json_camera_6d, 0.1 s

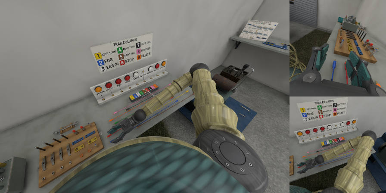R -214 271 657, -79 60 -8, -54 -63 56, 62. Base. Head -26 49. Camera 747, 0 -66 -76
{"arm": {"position": [-0.214, 0.271, 0.657], "rotation": [-0.285, -0.486, -0.827, -0.539, -0.632, 0.557], "gripper": 0.062}, "base": [0.000, 0.000, 0.000], "head": [-0.455, 0.855]}

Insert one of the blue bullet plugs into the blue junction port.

{"arm": {"position": [-0.215, 0.274, 0.660], "rotation": [-0.283, -0.484, -0.828, -0.547, -0.628, 0.554], "gripper": 0.022}, "base": [0.000, 0.000, 0.000], "head": [-0.452, 0.855]}
